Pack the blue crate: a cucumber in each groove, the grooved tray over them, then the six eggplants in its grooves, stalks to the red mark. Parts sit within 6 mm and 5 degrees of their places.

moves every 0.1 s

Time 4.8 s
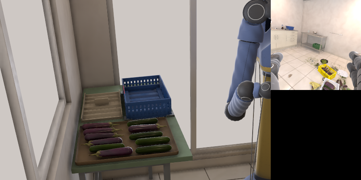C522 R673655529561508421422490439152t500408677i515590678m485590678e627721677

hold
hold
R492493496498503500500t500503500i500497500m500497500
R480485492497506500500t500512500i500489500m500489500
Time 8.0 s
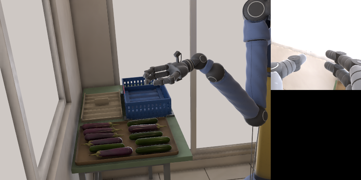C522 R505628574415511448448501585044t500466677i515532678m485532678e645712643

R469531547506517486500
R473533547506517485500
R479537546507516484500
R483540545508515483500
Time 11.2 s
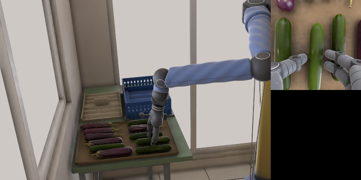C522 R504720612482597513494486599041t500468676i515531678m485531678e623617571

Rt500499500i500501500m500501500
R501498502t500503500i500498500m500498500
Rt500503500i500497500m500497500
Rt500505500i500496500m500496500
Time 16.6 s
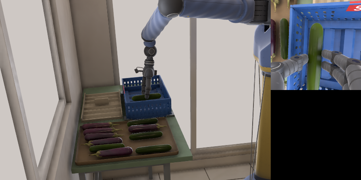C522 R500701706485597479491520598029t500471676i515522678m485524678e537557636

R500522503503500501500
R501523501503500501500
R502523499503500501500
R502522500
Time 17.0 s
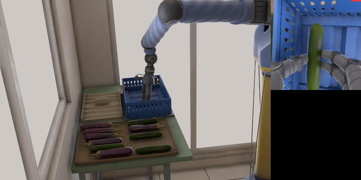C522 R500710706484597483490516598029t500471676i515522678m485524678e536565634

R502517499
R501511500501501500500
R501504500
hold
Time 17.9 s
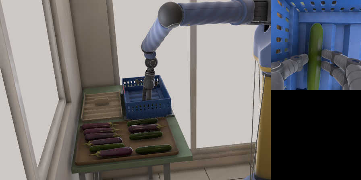C522 R499716706484597484491515599030t500471676i515523678m485524678e536569633

Rt500498500i500502500m500502500
Rt500497500i500506500m500505500
R502499500t500499500i500506500m500505500
Ri500505500
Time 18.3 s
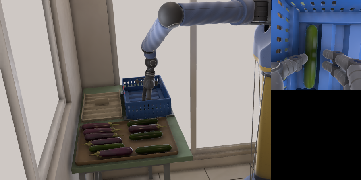C522 R500716706484597484491515599036t500469676i515527678m485528678e536569633

hold
R501494501
R501481503
R501467502500500502500
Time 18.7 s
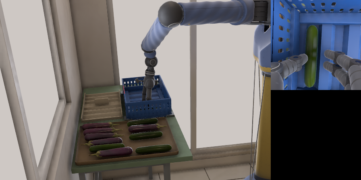C522 R499713706484597484491515599038t500469676i515529678m485529678e537567632

R502455499500499508500e510473492
R503450493500500513500t500498500i500502500m500502500
R503453481500500516500
R502462469500500518500
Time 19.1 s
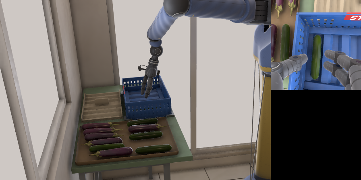C522 R500694702468593484489513599040t500468676i515530678m485531678e544554625

R501472458500500518500
R501483452501500517500
R501492450501501514500e551511443
R502498449501501511500e553509448
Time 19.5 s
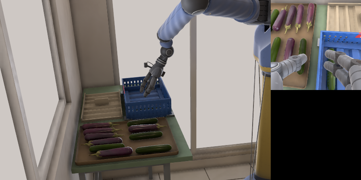C522 R498686683447583486487508599041t500467676i515531678m485531678e563552605

R501502450502501507500e556509452
R500505451503501503500e560516452
R500509450503501498500e558518457
R500511449504501494500e551513467
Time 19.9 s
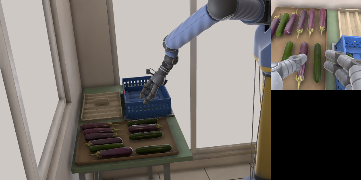C522 R498688661443581489487505599041t500467676i515531678m485531678e586555586

R499514449504501491500e538509478
R498515450504501489500e528505485
R498518452504501488500
R498521454503500488500
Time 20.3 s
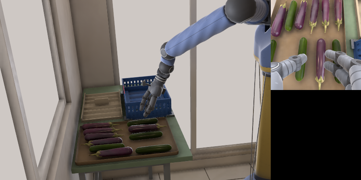C522 R497695642454589494489501599041t500467676i515531678m485531678e600557578

R499521464502500490500
R500519475502500493500
R501511488e494509501
hold
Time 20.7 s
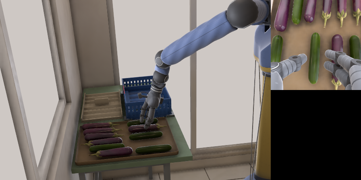C522 R496705627466594498489499599041t500467676i515531678m485531678e601561577

hold
hold
R501509499501500500500
R501521498503499501500
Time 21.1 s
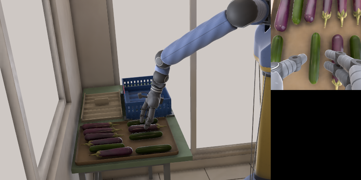C522 R496705627466594497489499599041t500467676i515531678m485531678e601562577

R501528498504499501500
R501529499504500501500e501528496
R501523501e496524499
R502515501m500499500e496517500
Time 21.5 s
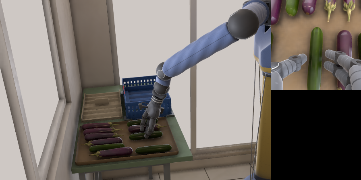C522 R496719627465594503489493599041t500467676i515531678m485531678e602573575

R502507502t500503499i500497499m500497499e497512500
Rt500501500i500499500m500499500e496508501
Rt500503500i500498500m500498500
Rt500505499i500496499m500496499
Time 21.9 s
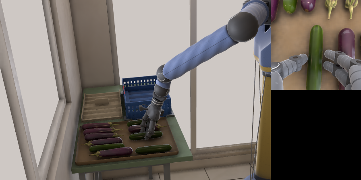C522 R496721627465594502489493599039t500469676i515530678m485530678e601575575

Rt500503500i500497500m500496500
Rt500500501i500496500m500496500
Rt500498501i500497501m500501501
Ri500496500
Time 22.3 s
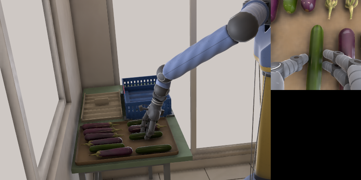C522 R496721627465594502489493599033t500470677i515526678m485526678e601575575

Ri500496500
Ri500495500
Rt500501500i500501500m500499500
Rt500504499i500499499m500497499
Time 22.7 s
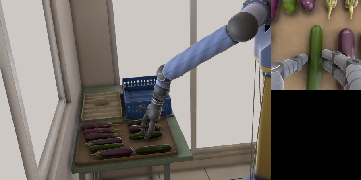C522 R496721627465594502489493599033t500469677i515523678m485528678e601575575

Rt500508498i500497499m500494499
Rt500509497i500495498m500494498
Rt500507498
Rt500507498i500493498m500494498
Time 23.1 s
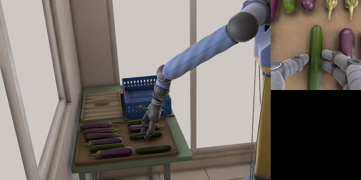C522 R496721627465594502489493599029t500472676i515523678m485526678e601575575

hold
Ri500494499
hold
R501496501
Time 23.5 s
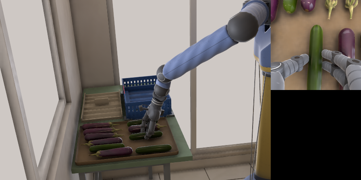C522 R496721627465594502489493599029t500472676i515523678m485525678e601575575

R501486501
R502475501
R502464507500500502500e506479500
R502457515500500505500e508477500
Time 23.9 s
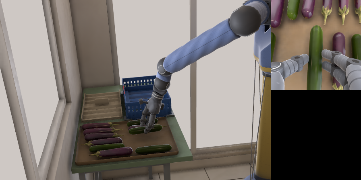C522 R496710629463593502489493599029t500472676i515522678m485525678e604569575

R501455526500500507500e507481500
R501459535500500508500e503485501
R501467542500500509500e498492502
R500471547500500509500e493496503
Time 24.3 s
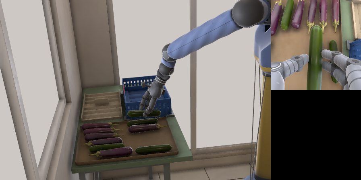C522 R496695642454589502489492599029t500472676i515522678m485525678e606561575

R501476549500501509500e486500506
R501479551500501509500e480503508
R501482552500501509500e475507510
R501484553500500509500e472508511
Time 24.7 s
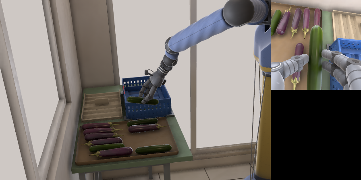C522 R496686666441581502492491599029t500472676i515522678m485525678e598560579

R501488553501500507500e465508516
R501490554501501506500e460505521
R500491555500501505500
R500492555500501503500
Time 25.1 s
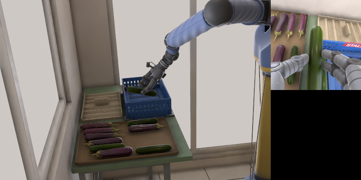C522 R495682689435576503493489599029t500472676i515522678m485525678e580561588

R500494555
R500496554501501500500e448496544
R500497554501501499500
R500498554501500497500
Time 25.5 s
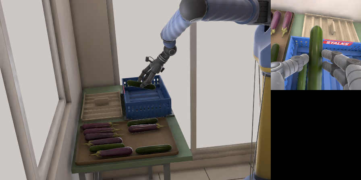C522 R495681712436576505494488599029t500472676i515522678m485525678e558558607

R500500555501500495500
R500502555501500494500
R500504553502501493500e466504547
R499506553502501492500e469508546
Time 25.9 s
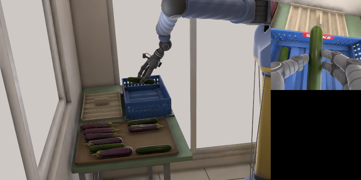C522 R495684735443582508493486599029t500472676i515522678m485525678e540558630

R499508553502501492500
R500511552502500492500
R500516551502500491500
R499520548501500491500
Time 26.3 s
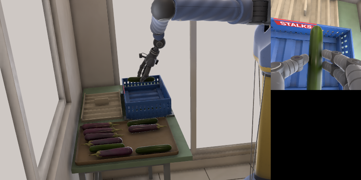C522 R494690757455589510492485599029t500472676i515522678m485525678e529564649

R499526543501501492500
R500530536502501493500
R501531524502500495500
R501527512501500497500i500494498m500495499
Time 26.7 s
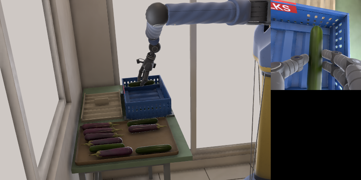C522 R494704771463592511491484598029t500472676i515522678m485525678e523573662

R502515504
R502503502501500499500
R502498500
hold
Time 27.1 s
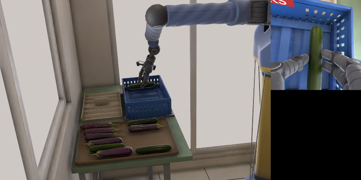C522 R494707771465593512490484598029t500472676i515522678m485525678e522575664

hold
hold
hold
R501499500
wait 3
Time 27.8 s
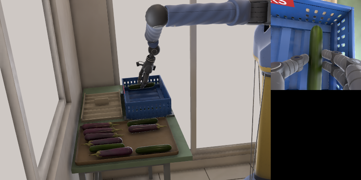C522 R494707771465593512490484598029t500472676i515522678m485525678e522575664

R503505503500501502500
R504513504499501503500
R504518505499500503500e495506517
R503518504500500503500e495506516
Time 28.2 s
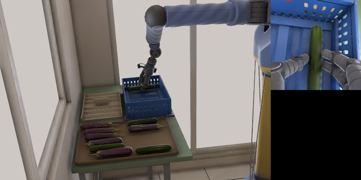C522 R494712772462592511492484598029t500472676i515522678m485525678e521576668

R502514503
R501508502
R501503501
hold
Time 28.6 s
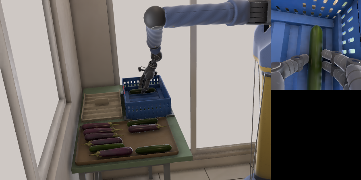C522 R494717773460591512492484598029t500472676i515522678m485525678e520578670

hold
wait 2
Rt500503500i500497499m500497500
Rt500499500i500499500m500499500
Rt500499500i500502500m500502500
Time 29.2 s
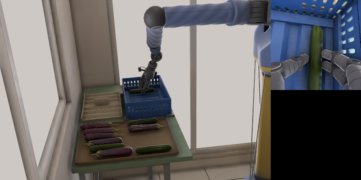C522 R494717773460591512492484598030t500471677i515522678m485525678e520578670

Rt500498499i500503500m500503499
Ri500504500
Rt500499500m500502500
hold
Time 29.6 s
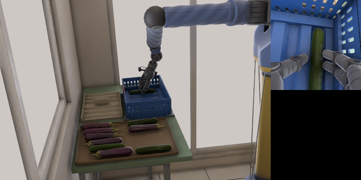C522 R495717773460591512492484598034t500470676i515525678m485528678e520578670

hold
R502493498
R502481494
R502472484499500502500i500503500
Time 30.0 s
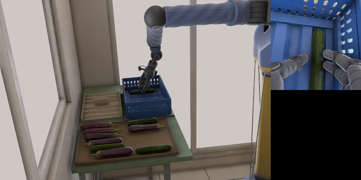C522 R495714772460591512492484598035t500470676i515526678m485529678e521576668

R502470470499500506500
R502472459499500509500t500499500i500503500
R502474453500500511500
R502477450500500512500
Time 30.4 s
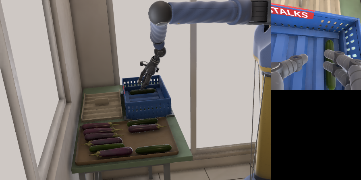C522 R494702756450586511494484598037t500469676i515529678m485529678e527569652

R502480449499500512500e522484457
R501482449499500510500e526485454
R501483448500500508500e532490447
R501484447501500505500e539492442
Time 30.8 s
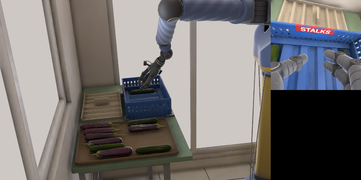C522 R494694733438578511497483599038t500469676i515529678m485529678e539562631

R501486446
R500487447501500498500
R500488447502500494500e550490448
R499490447502501490500e549484456
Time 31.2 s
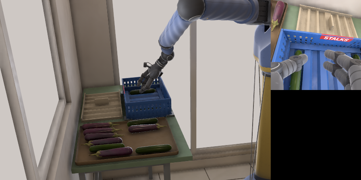C522 R493690710440579512496482598038t500469676i515529678m485529678e559557607

R499492446502501487500e544478467
R498494446503500484500e537480476
R498497449503500482500e528484483
R498501451503500481500e517489491
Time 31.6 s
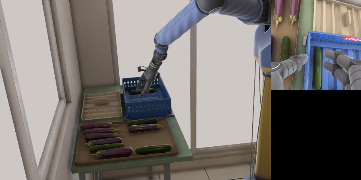C522 R493688687458590516493479598038t500469676i515529678m485529678e576547595

R497506452503500481500e508494497
R497514455502500481500
R498523459502500481500
R499529469502500484500
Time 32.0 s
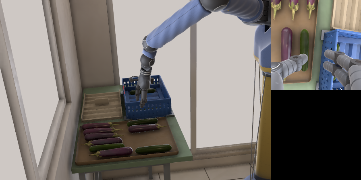C522 R492695667485597520487478597038t500469676i515529678m485529678e577547594

R500532482501500488500
R501524493500500493500e479518510
R501510499
hold
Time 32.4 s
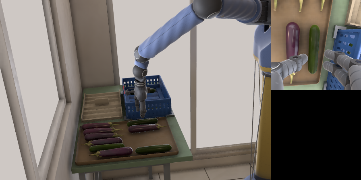C522 R491705662497598521484478596038t500469676i515529678m485529678e571553597

hold
hold
hold
hold
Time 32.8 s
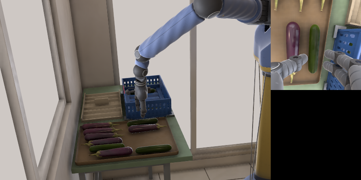C522 R492705662496598521484479596038t500469676i515529678m485529678e571553597

R500499502
hold
hold
hold
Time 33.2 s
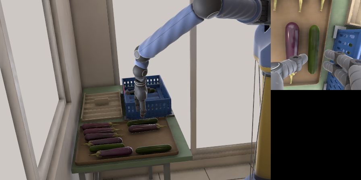C522 R491705662496598521484479596038t500469676i515529678m485529678e571553597

R502509501
R502520502
R502527503500499499500
R501528503
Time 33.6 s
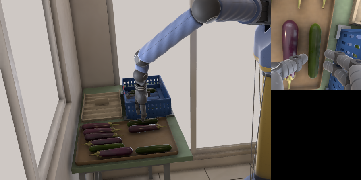C522 R492713663497598521484479596038t500469676i515529678m485529678e569560597

R501523503e489519505
R502515502e491514505
R502506501
R501500502
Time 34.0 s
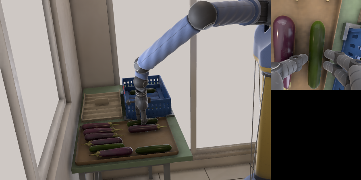C522 R492721663497598521483479596037t500469676i515529678m485529678e566565598

hold
Rt500503501i500496500m500496500
Rt500504501i500495500m500495500
Ri500495500m500495500
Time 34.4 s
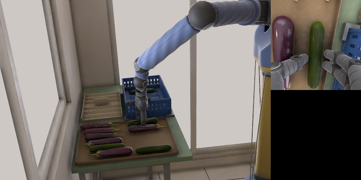C522 R491721664497598521483479596033t500471677i515527678m485527678e566565598

Rt500499500i500495500m500495500
Rt500503499i500499500m500499500
Rt500506498i500497499m500497499
Rt500510497i500496498m500496498
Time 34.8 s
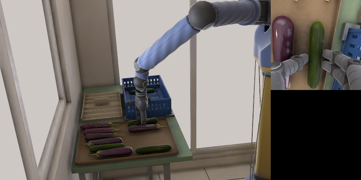C522 R491720664497598521483479596031t500471677i515525678m485525678e566565598

Ri500495498m500495498
Rt500509497i500494498m500494498
Rt500508498
hold
hold
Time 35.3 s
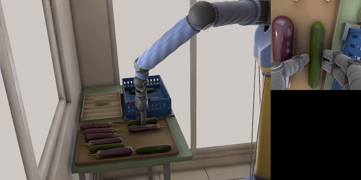C522 R491721664497598521483479596029t500473676i515525678m485525678e566565598

hold
hold
R502497500
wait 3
R502487500
R502474499
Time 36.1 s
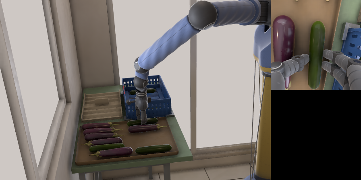C522 R492719664497598521483479596029t500473676i515525678m485525678e567564598

R502460497499500502500
R504452497499501503500e513468498
R504447504498501507500e516465498
R505448514497500511500e518468497
